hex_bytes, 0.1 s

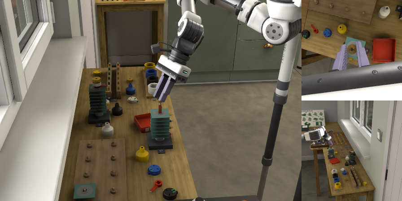R 29 556 1049, -42 87 -26, -53 0 85, 20. Base. Camera 737, 0 48 88, 100 0 0

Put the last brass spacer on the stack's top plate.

7D1804858800800800E77800800800
